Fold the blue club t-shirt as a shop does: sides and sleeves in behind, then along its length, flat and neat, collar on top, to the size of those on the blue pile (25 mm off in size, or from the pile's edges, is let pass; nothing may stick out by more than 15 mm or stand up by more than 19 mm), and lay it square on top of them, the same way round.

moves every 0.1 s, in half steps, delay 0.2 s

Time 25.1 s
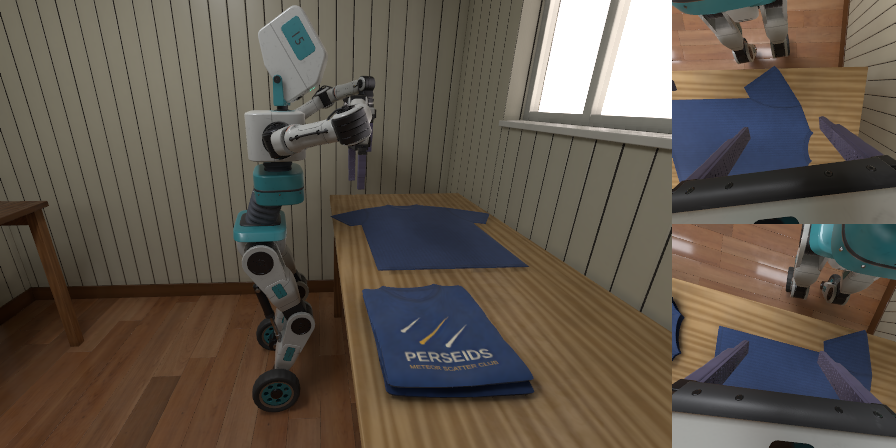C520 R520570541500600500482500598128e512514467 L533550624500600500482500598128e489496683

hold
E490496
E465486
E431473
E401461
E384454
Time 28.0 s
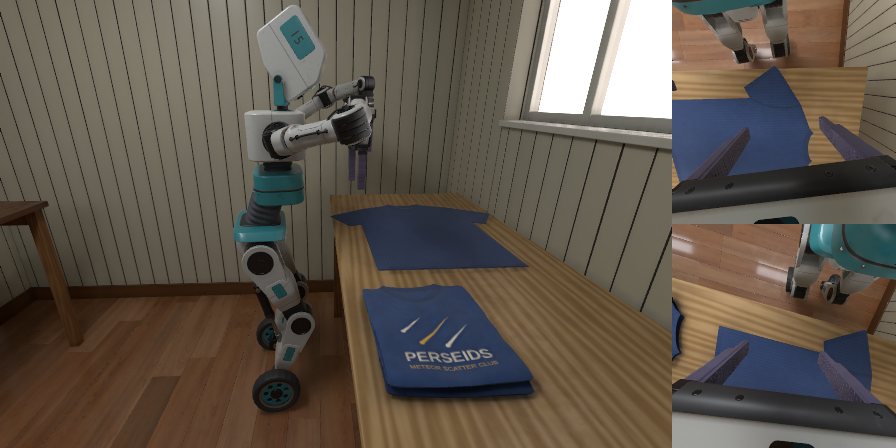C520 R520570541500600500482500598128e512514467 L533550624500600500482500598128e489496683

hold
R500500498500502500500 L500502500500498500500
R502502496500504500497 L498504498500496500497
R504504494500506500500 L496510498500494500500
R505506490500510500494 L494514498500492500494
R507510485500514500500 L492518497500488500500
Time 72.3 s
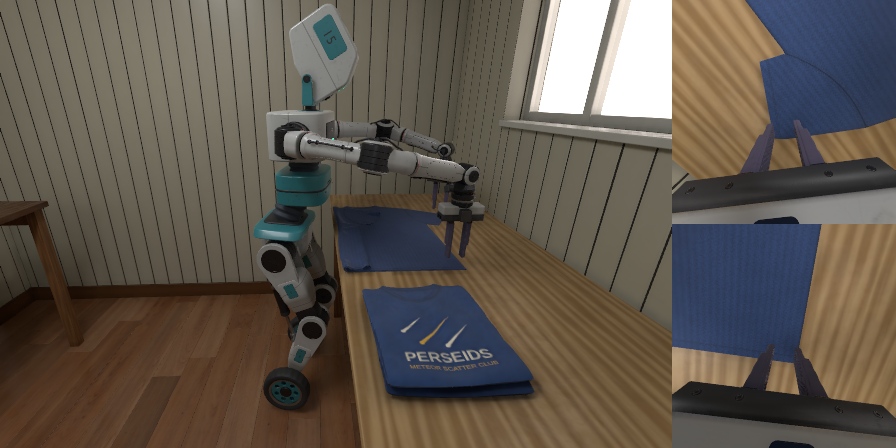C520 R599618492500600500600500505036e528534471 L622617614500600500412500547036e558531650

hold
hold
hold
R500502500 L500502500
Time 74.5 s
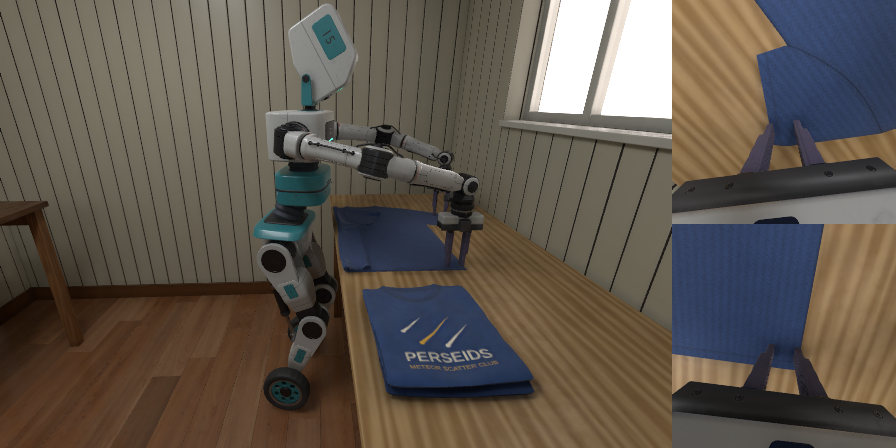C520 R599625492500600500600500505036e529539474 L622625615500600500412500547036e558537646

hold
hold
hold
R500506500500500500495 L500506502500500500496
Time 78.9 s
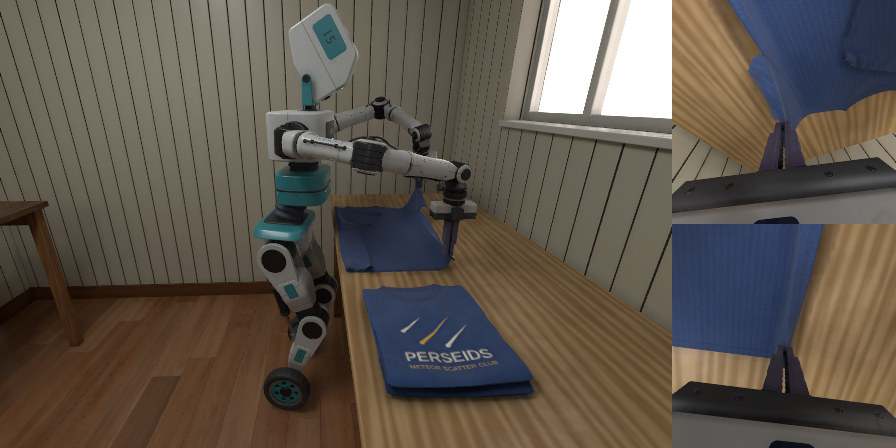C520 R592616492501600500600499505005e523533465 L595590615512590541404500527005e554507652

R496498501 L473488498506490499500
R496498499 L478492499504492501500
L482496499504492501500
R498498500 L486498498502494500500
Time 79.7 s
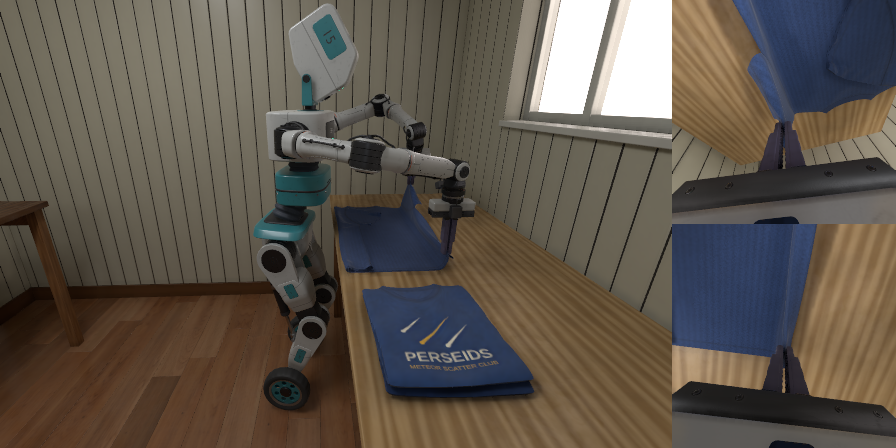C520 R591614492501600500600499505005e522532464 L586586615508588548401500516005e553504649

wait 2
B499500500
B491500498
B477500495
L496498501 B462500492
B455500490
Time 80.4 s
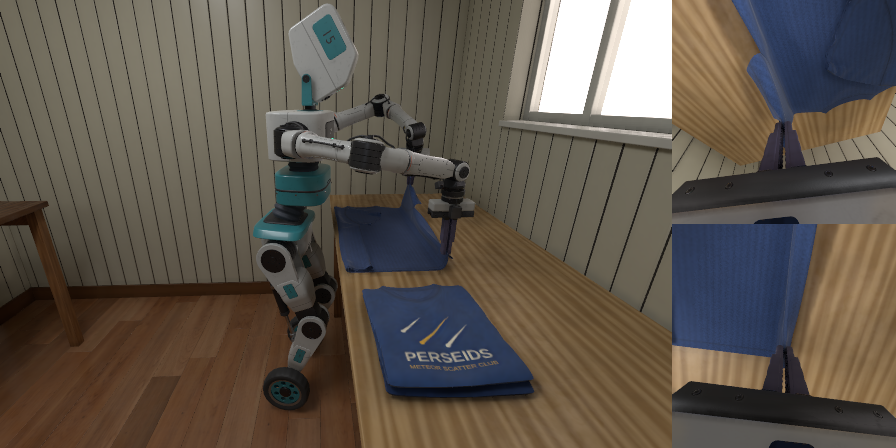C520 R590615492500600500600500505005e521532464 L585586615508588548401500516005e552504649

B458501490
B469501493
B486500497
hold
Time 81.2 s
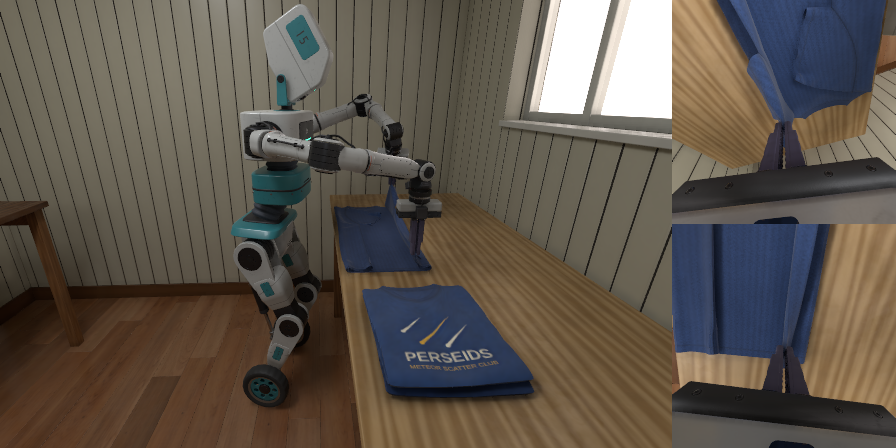C520 R566615490501600500600499502005e496532465 L565586614509588547402500520005e533504649

hold
hold
hold
L498500500
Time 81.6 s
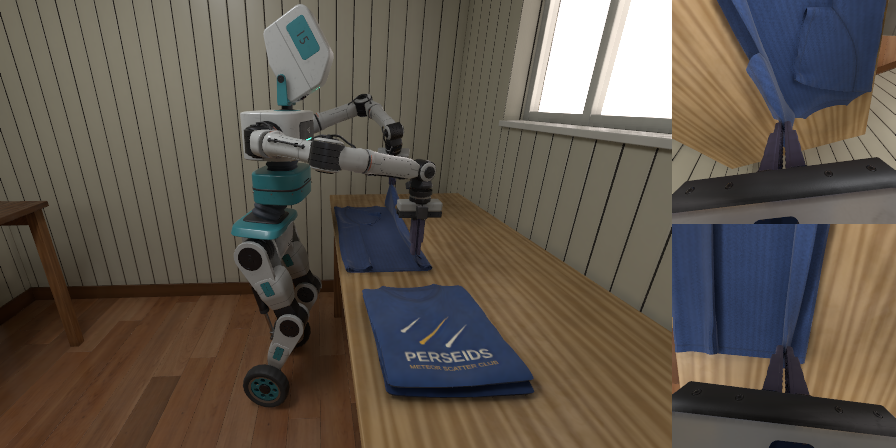C520 R566614490500600500600500502005e496532465 L565586614509588547402500520005e534504649

R500500500500500498500 L496500499502498500500
L492500500502494498500
R500500498501500496500 L488502500501494496500
R498502500501500496500 L486502501503492495500
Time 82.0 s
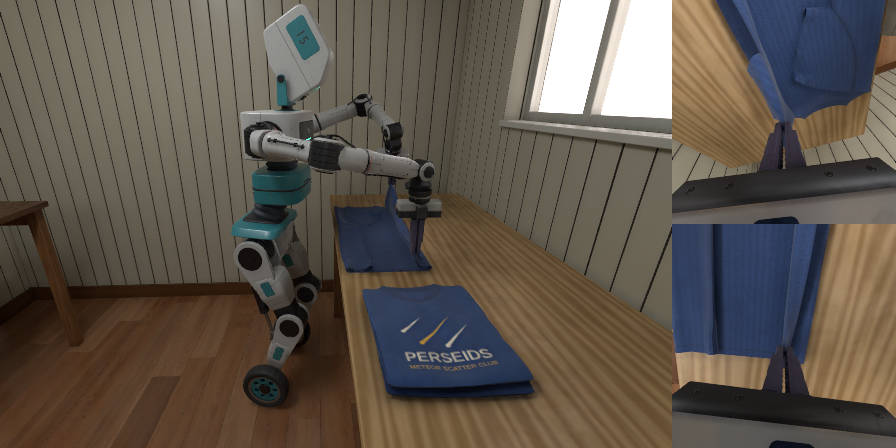C520 R566614491501600500600499502005e496532465 L564586614509587548402500518005e533504649

R498502500501500496500 L482502499503490495500
R498502500501500494500 L477506498503488495500
R500502498500500492500 L475508497501486496500
R498502498499498492500 L471510497501484494500
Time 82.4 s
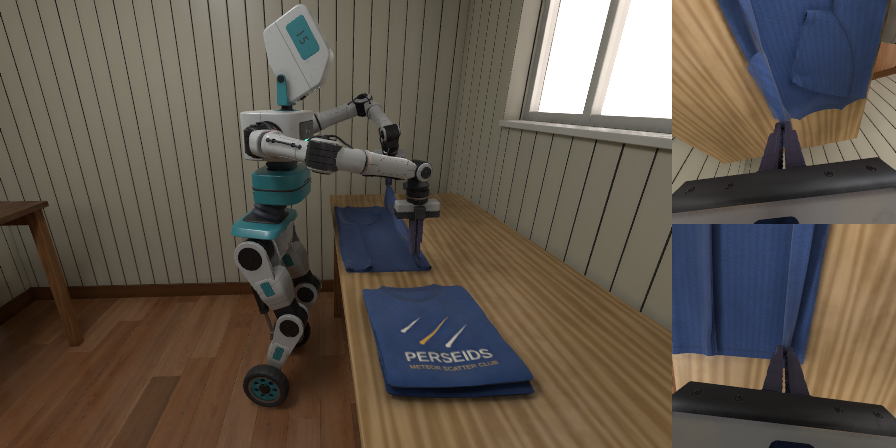C520 R566615491505600501600495502005e494532463 L560587614509586550401503512005e533504648

R498504500500498492500 L469510498501482494500
R498504498500500490500 L467514498501482494500
R498504498500500490500 L467516496499480492500
R498504498500500490500 L465520497496480491500
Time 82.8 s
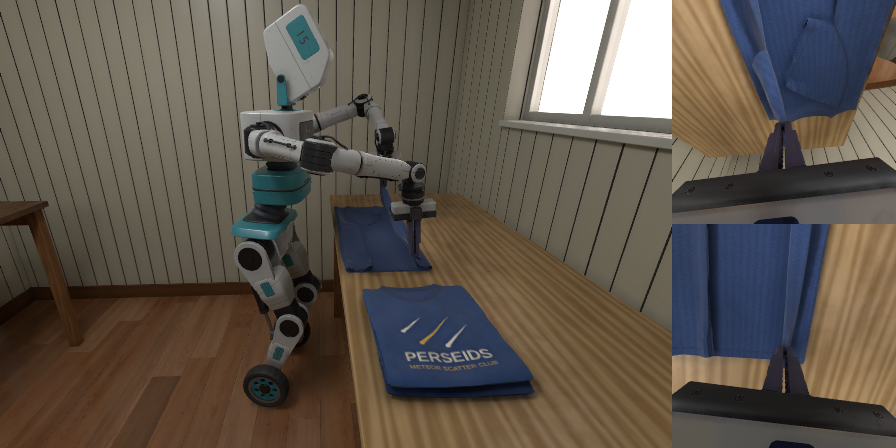C520 R565615490511599501599489502005e491532460 L554589613506585552400508499005e534504646

R498504500500500490500 L465522499494480491500
R498504500500498490500 L463524499494480491500
R498506500502498489500 L463526497492480489500
R498506498502500487500 L465528499492482489500
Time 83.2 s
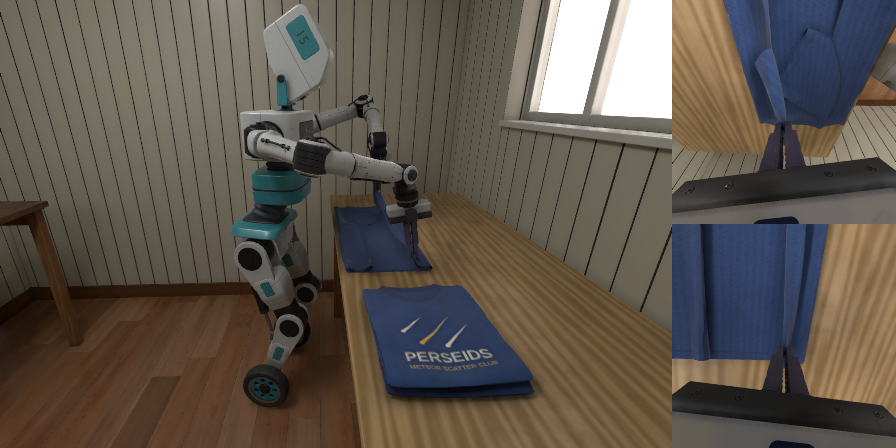C520 R565616490519598500598481503005e487533457 L546593613505586550402515484005e534505647

R498504498500500488500 L467530498490484488500
R498506500500498488500 L467532498489486486500
R500506500500498490500 L469532498489486486500e500500508
R500506498500500490500 L471532497489488484500
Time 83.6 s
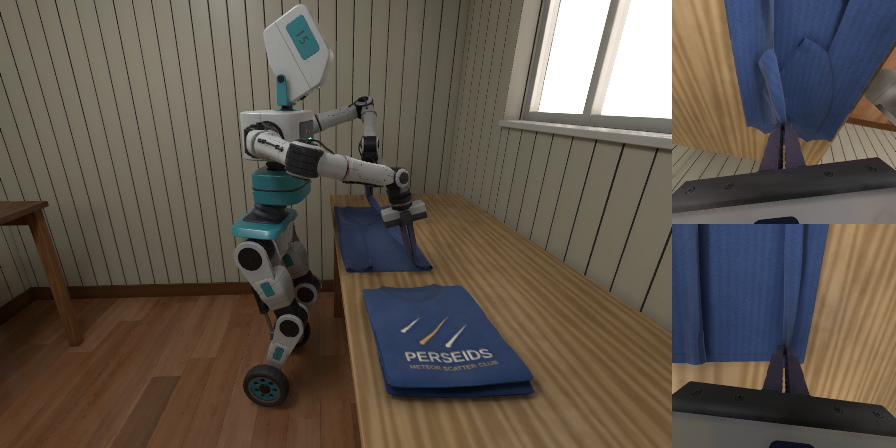C520 R564617490528596501596472503005e483534454 L538600612507589545407522470005e534507649

R498506500502500489500 L475532497489490484500
R498506500502500489500 L475534499489490484500
R500506500500498490500 L479532498487492484500
R500506500500498490500 L481530497487494484500
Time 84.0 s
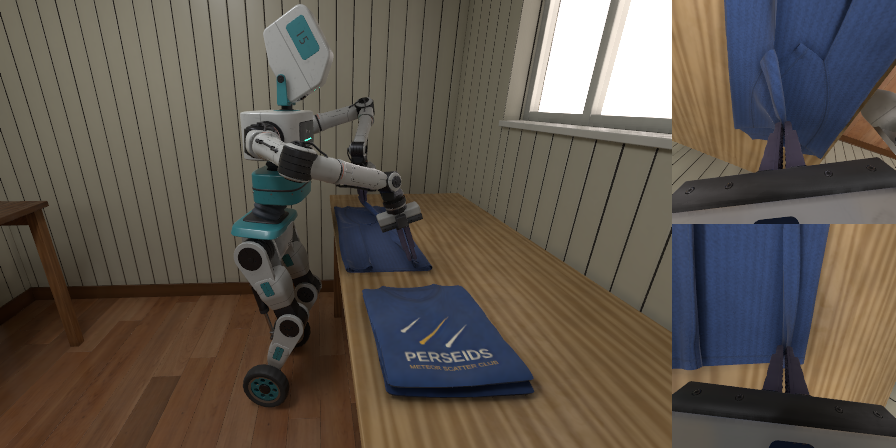C520 R564619490535593502593465504005e479535452 L532607612514591538414531460005e535508650

R498504500500500490500 L484528499489496484500
R498504500500500492500 L485526499491496485500
R498506500500500492500 L488526500491496485500
R500504500501500494500 L492524500491498487500
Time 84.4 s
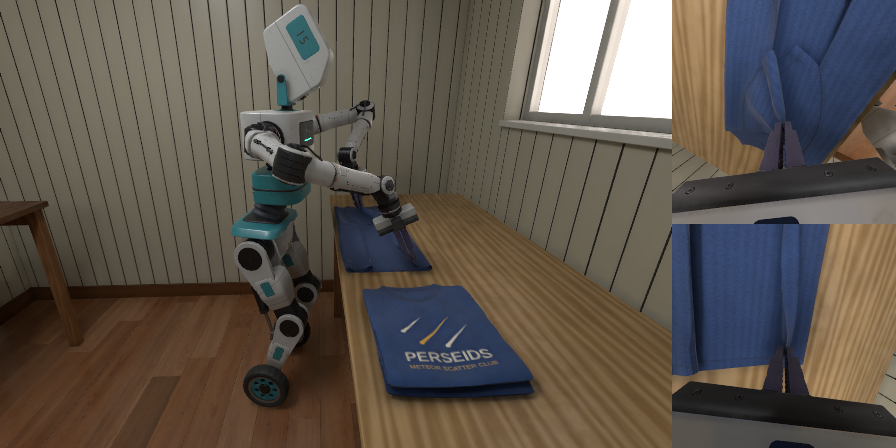C520 R564620490542591502591458504005e475536450 L529613611523592532419536454005e535511649

R500504500501500494500 L494518499494500489500
L494514499494500491500
R498502498499500496500 L496512501495500493500
R500502500 L498510500
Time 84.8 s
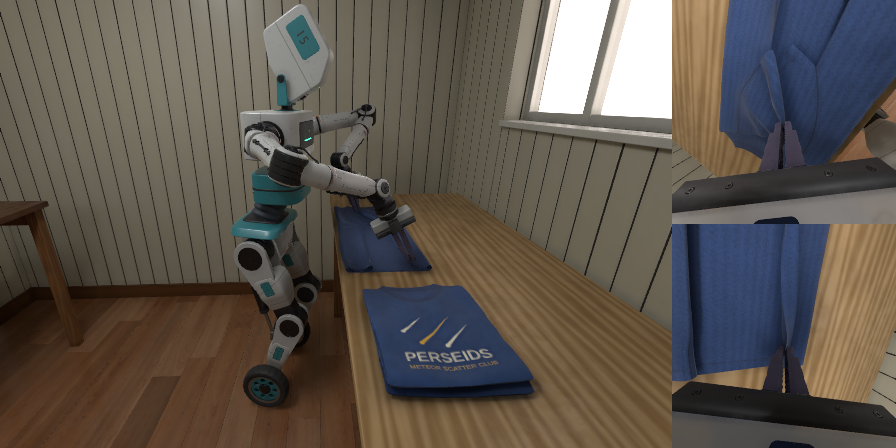C520 R564621490547588503588453504005e473537449 L526618611533591526424542450005e537515647

L498506500499500496500
hold
hold
hold
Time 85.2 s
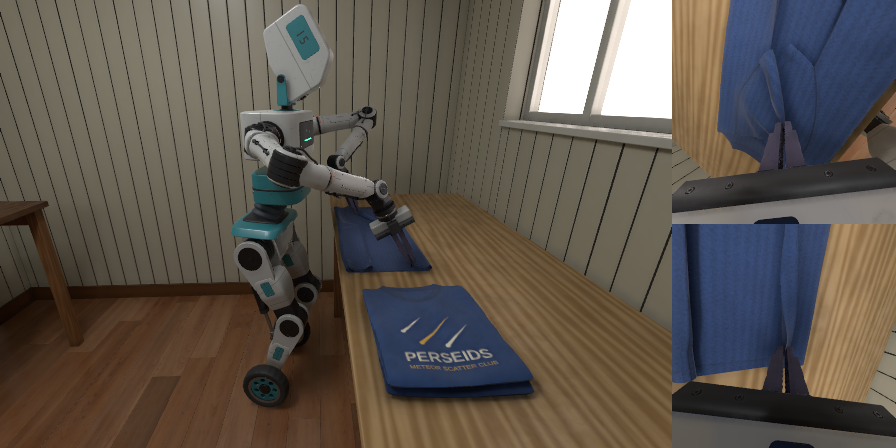C520 R564621490548588502588452504005e472537449 L526620611536590524426543449005e537517646

R500500500500500502540 L500500500498498502540
R500498500499500506540 L500498500497498505540
R500496500500500510540 L500498500496500509540
R500496498498500513540 L500498500494500511540e494482532
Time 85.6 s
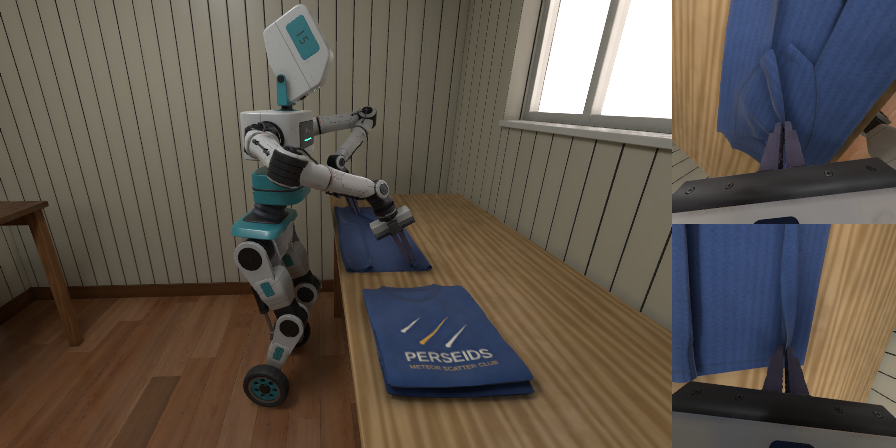C520 R564621490547588502588453504005e473537449 L526620611535591524426542448005e537517647

R500498500499500515524 L500496500492500512540
R500498500499500515500 L500496500492500510524
R500498500500500512500 L500498500493500507500
R500496500500500508500 L500498500495500505500
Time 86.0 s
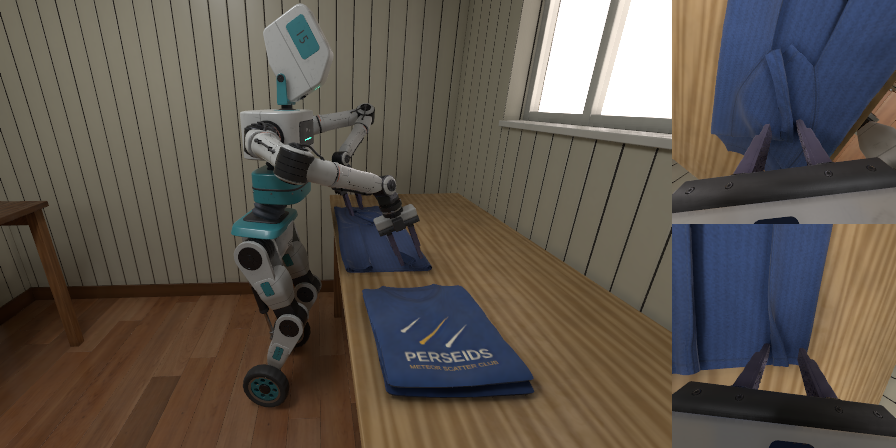C520 R564621490539592502592461505053e477536451 L526619611528594520423535447047e536514653

hold
hold
hold
hold
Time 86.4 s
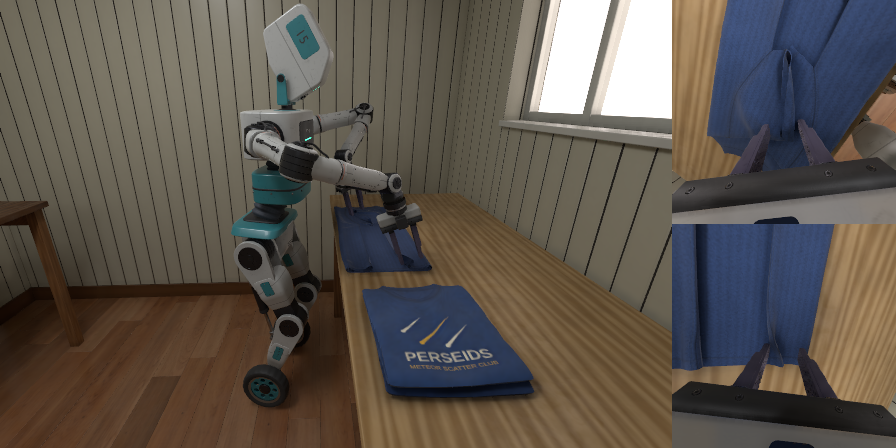C520 R563620490533594501594467505053e479535452 L526619611525596516422530445052e534514658

hold
R502502500
hold
hold
hold
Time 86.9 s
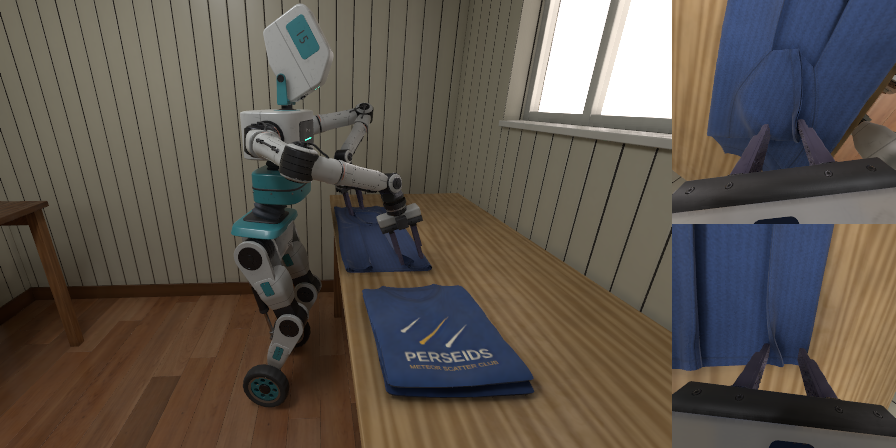C520 R564620490533594501594467505053e479535452 L526619611525596516422530445052e534514658

R500502500501500506500 L500502500499500504500
R500504498500500510500 L500504500495500507500
R500504498498500513500 L500506498494500509500e492510532
R498504498498500513500e521494512 L498506498494500509500
R498504498499500515500 L498506498494500509500e492518532
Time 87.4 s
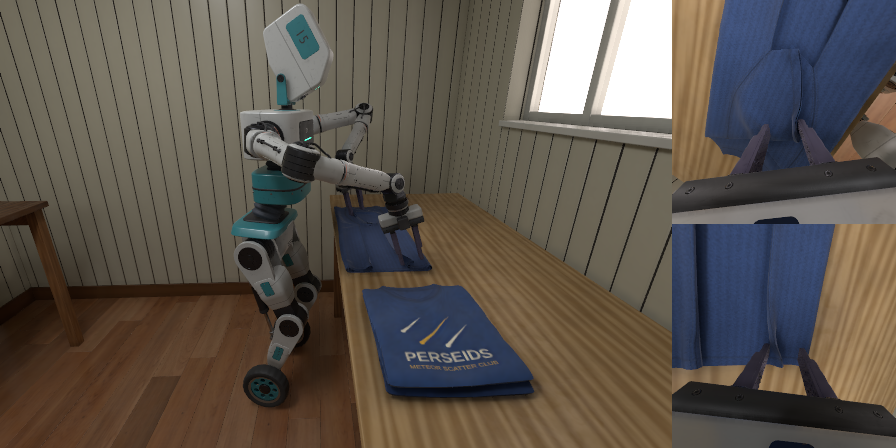C520 R564621490530595502595469505053e481535453 L526619611523596516421528445052e534514660

R496504499499500516500 L498504498492500510500
R494506499499500516500 L496506499492500512500e488516535
R492506500499500516500 L493506497492500514500
R492504500499500518500 L493504495490500514500
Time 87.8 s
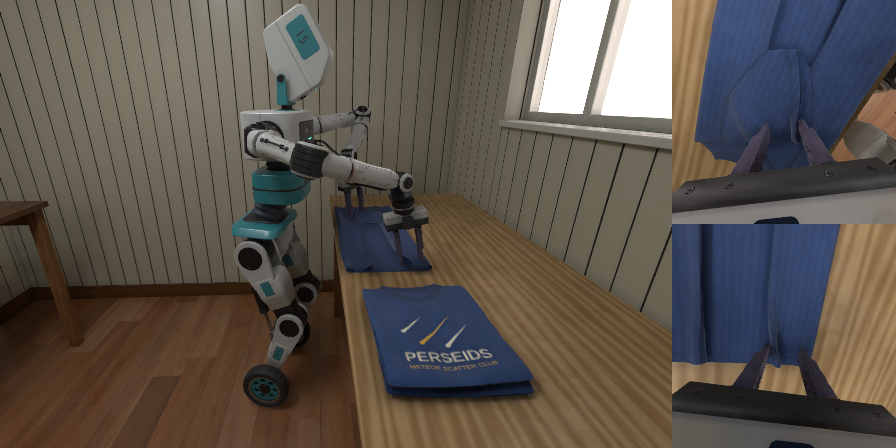C520 R563622490519598501598481505053e486534457 L525621611515598510419518444052e532517667

R492502500499500516497 L493504495490500512497
R488504500500500510497 L491504494494500509500
R482504499499500506494 L488502490495500507492
R475504497499500504500 L484502489
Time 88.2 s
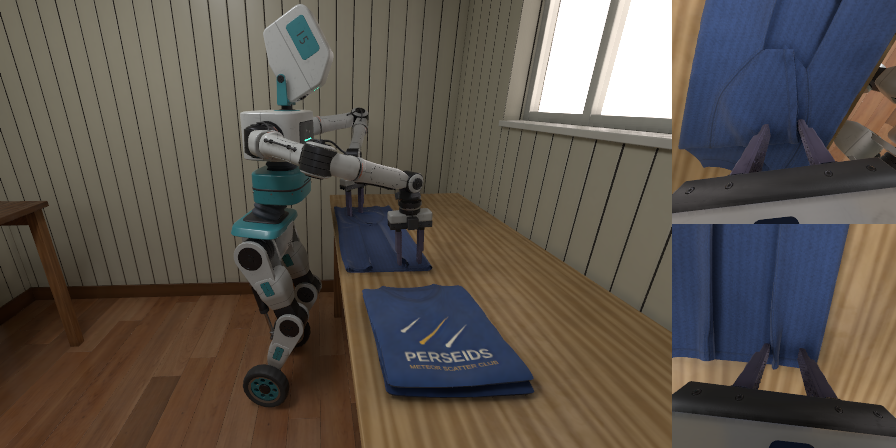C520 R561623489506600500600494505053e491535461 L524622610505600503418506443052e529519674

R473502497498500502495 L481502487498500502494
R471500497500500502500 L481500485498500502500
R471500497501500504492 L479500486498500502490
R469500500 L477500484
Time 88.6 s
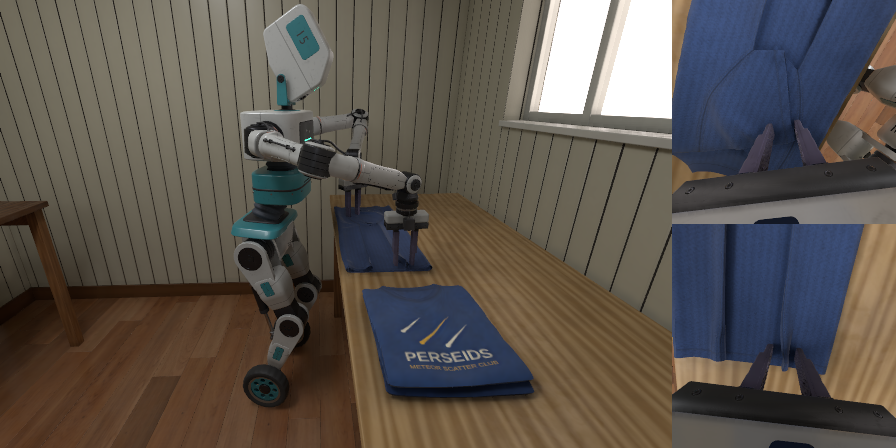C520 R556623489502600500600498505041e489535459 L521622608501600501418502443038e530520673

R467500500500500502493 L477500484
R469500498 L484498489498500500500
R475500499 L491496494498500502500
R485496499 L495494497
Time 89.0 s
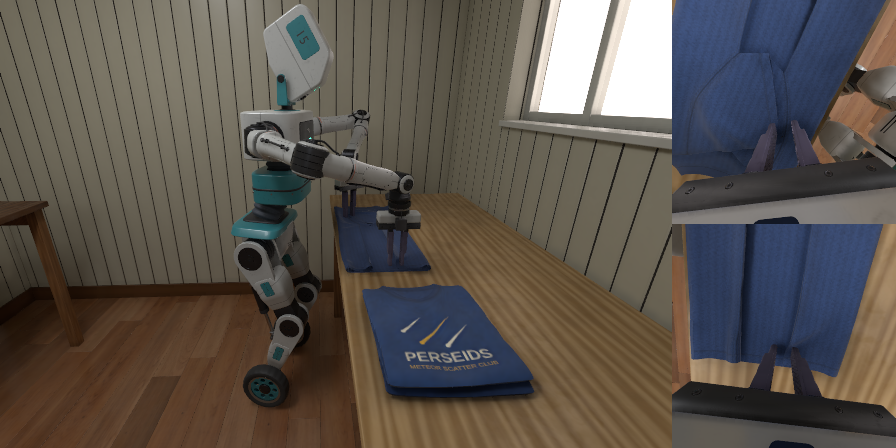C520 R550623489501600500600499505026e485534456 L516622604500600500418500443028e532521669

R494494499 L498490498498500502497
R496488501 L498486498
R498482500 L498482498498500502500e495486507
R498476498 L498480500498500502500e494484509
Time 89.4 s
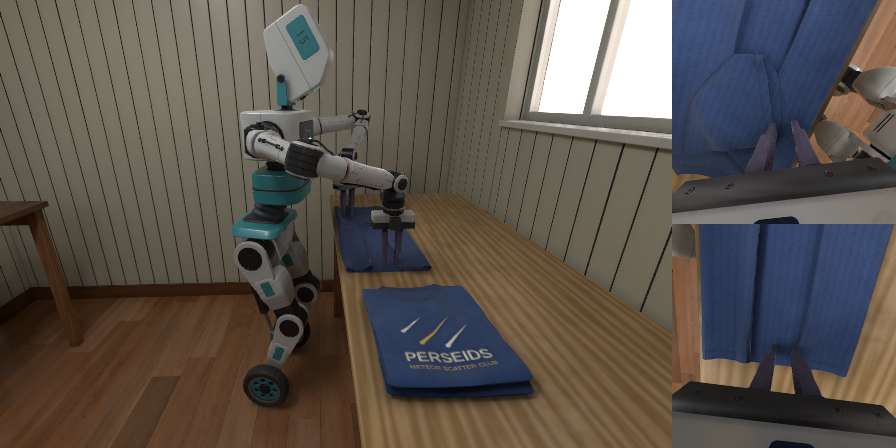C520 R546623489500600500600500505026e482534454 L514621603499600499418499443028e531521670

R498474500 L500480500498500502500e494484509
R498474500 L500480500
R500476500 L500480500498500502500
R500478500 L500482500
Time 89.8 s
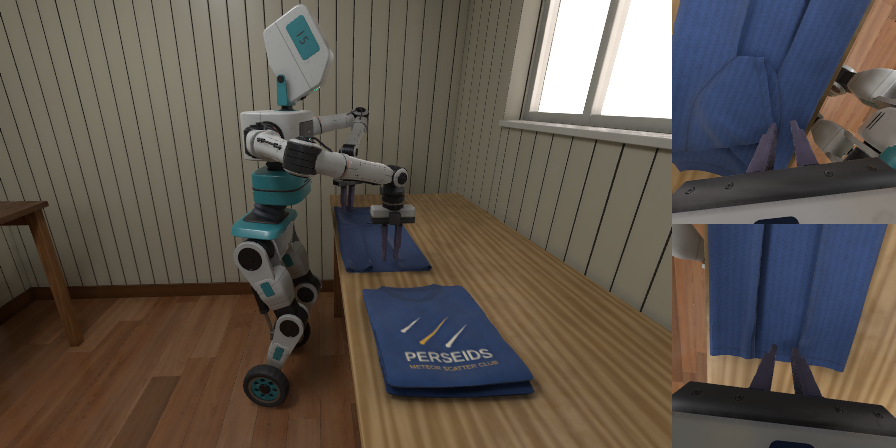C520 R545618489501600500600499505026e481532453 L514617603497600498418497443025e530518672

R500480500 L500484500
R500488500 L500490500
hold
hold
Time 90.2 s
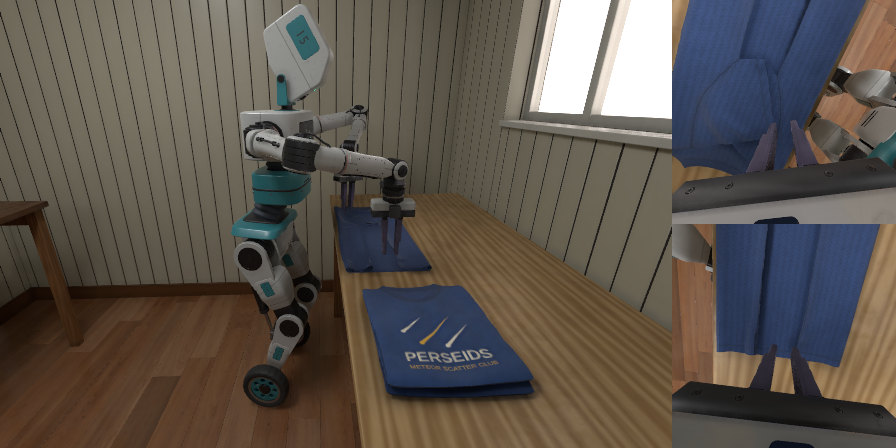C520 R545613489500600500600500505026e481530453 L514613603496600497418495443025e529516673

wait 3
L502500498
hold
L500500500
hold
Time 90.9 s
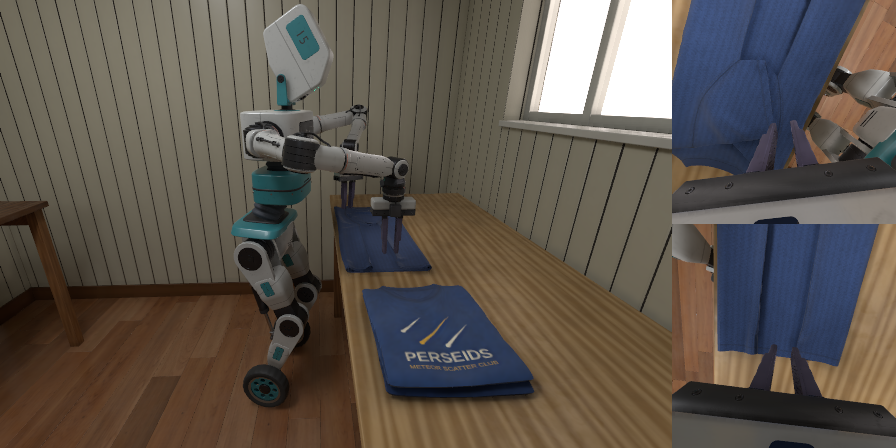C520 R545612489500600500600500505026e481530453 L514612603496600497418495443025e529516673

hold
R500498500500502500500 L502500500500504500500
R500498500500504500500 L502498500500508500500
R500496500500508500500 L502496500500510500500
R500496500500510500500 L502496500500512500500
R500494502500510500500 L502496498500514500500
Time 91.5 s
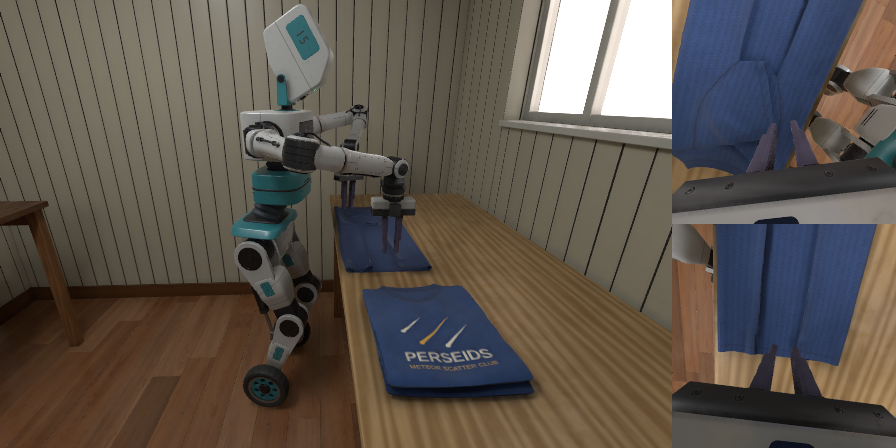C520 R545612489500600500600500504026e481530453 L514612603496600497416495445025e529516673

R500494502500512500500 L503494495500516500500
R500494502500514500500 L503494495500518500500
R501494504500514500500 L503494493500520500500
R501494506500516500500 L502494491500520500500
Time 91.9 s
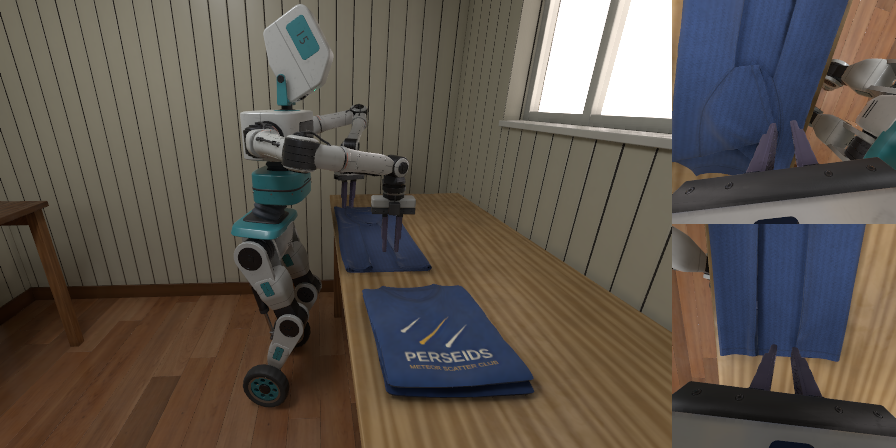C520 R545611489500600500600500497026e481529453 L515611602496600497412495453025e529515673

R501494506500518500512 L502494489500522500513
R501494508500520500500 L502494487500526498500
R502494510500520500500 L501494484498526498500
R502496510500520500500e505492503 L500494480498526500500e506490480
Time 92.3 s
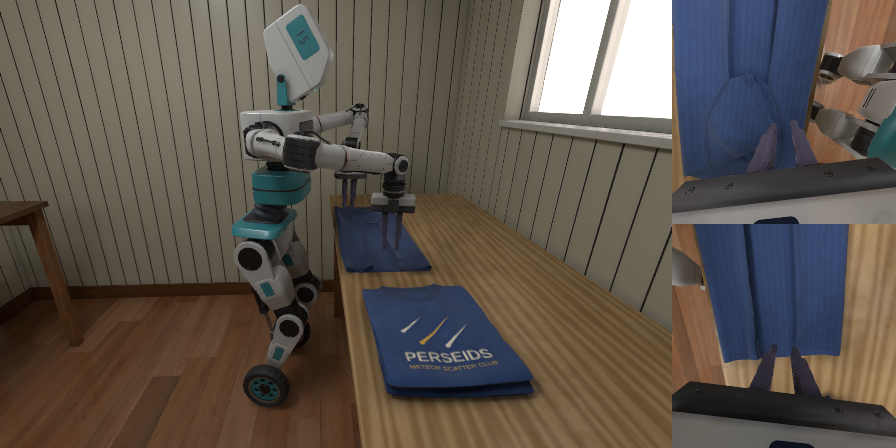C520 R546610490500600500599500483026e481529453 L515610600495600498405495469025e530514671

R502496512500522500500 L500494478500528500500
R503494514500524500500 L499494476500530500500
R505494513500524500500 L499496472500532500500
R505496515500524500500 L498496470500532498500
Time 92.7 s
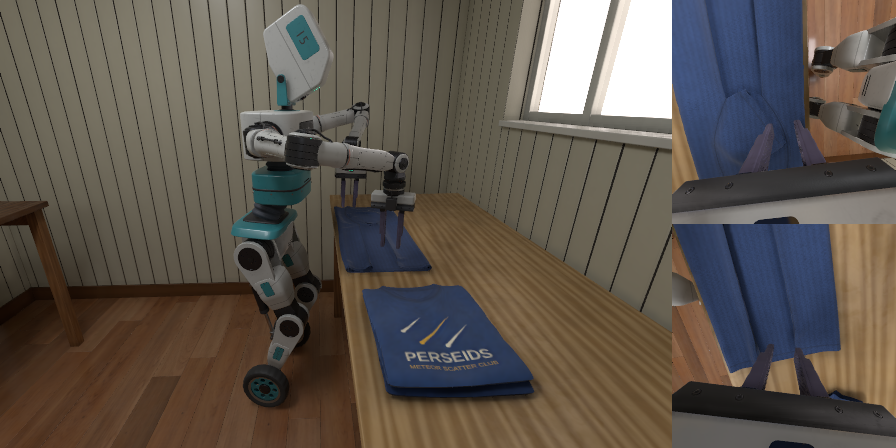C520 R546609492500600500594500467038e482528454 L515608596496600498401496490038e531513666

R503496518500524500500 L500496465500532498500
R503496518500526500500 L499496464498534500500
R506496519500526500500 L499498462498534500500
R506498521500526500500 L496498460500534498500
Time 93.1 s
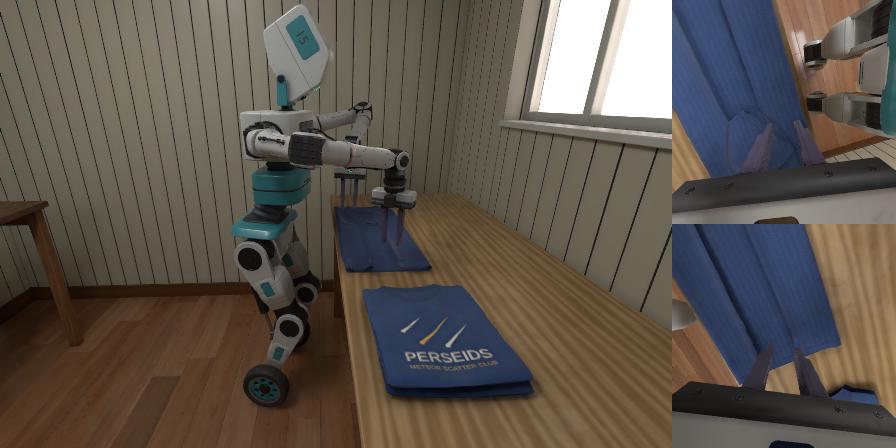C520 R547607496500600500587500450038e485528455 L515607590496600499401497515038e534512658

R504500522500526500500 L496498456500534498500
R504500522502526500500 L496498456498534500500
R504500524502526500500 L496500456498534500500e504498455
R505500526500528500500 L497500454500536498500
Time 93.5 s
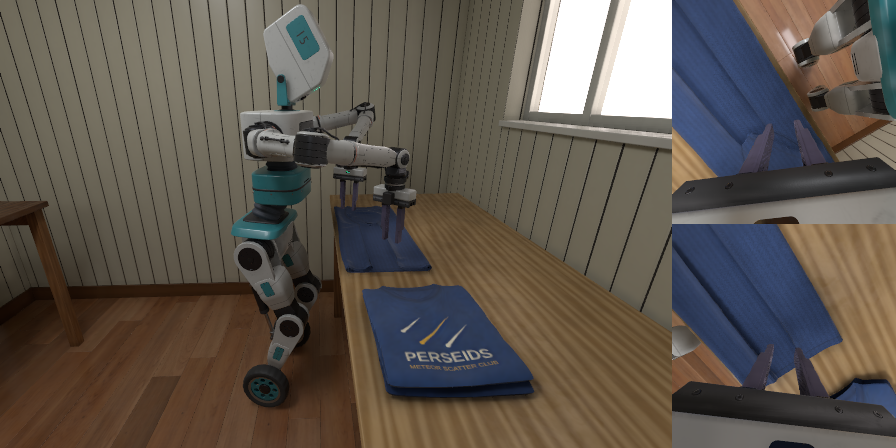C520 R548607500500600500575500434038e487528457 L515607581497600500408497540038e536513648

R504500524500528500500 L497500452500536498500
R506500523500526500500 L497502454498534500500
R504502524500526500500e517494515 L497502454498534500500
R505502526500526500500 L497502454498534498500
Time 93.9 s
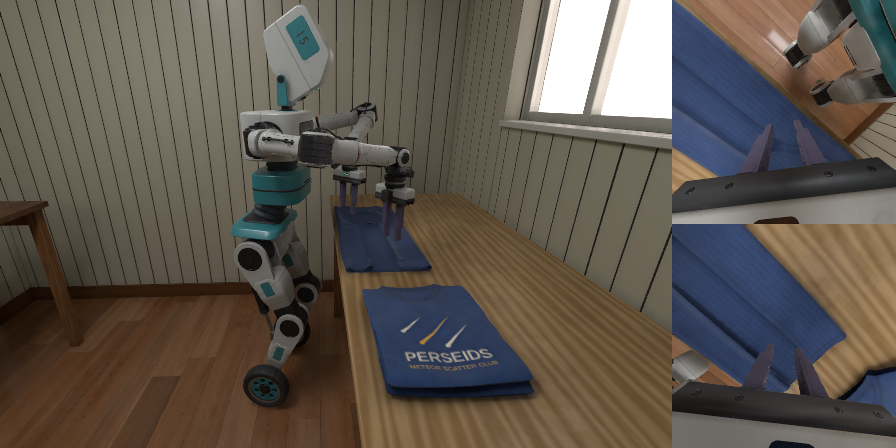C520 R549607505500600500559500419038e490528460 L514607570497600501423497563038e537513637

R504502524500526498500 L497502454500534498500
R504504524500526500500 L498502456500534498500
R506504523500526500500 L498502456498534498500
R506504523502524500500 L498504458498532498500
